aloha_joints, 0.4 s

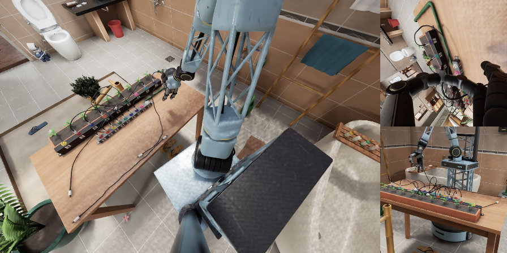R joints 47 15 26 139 -70 -23 -118, 624 -105 230, 68 21 -71, -73 26 -63, 6, tips 0 -18 158, 30 94 176, 0 11 158, -30 95 176. Torso joints 497. Base. Camera -8 163 831, 39 -30 -87, -61 -79 0
[0.825, 0.256, 0.452, 2.423, -1.226, -0.402, -2.052, 0.04, 0.000, -0.018, 0.158, 0.030, 0.094, 0.176, 0.000, 0.011, 0.158, -0.030, 0.095, 0.176, 0.497, 0.000, 0.000, 0.000]

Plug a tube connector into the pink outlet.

[0.826, 0.487, 0.533, 2.336, -1.275, -0.684, -1.812, 0.00, 0.000, 0.004, 0.142, 0.030, 0.094, 0.176, 0.000, -0.021, 0.132, -0.030, 0.095, 0.176, 0.497, 0.000, 0.000, 0.000]
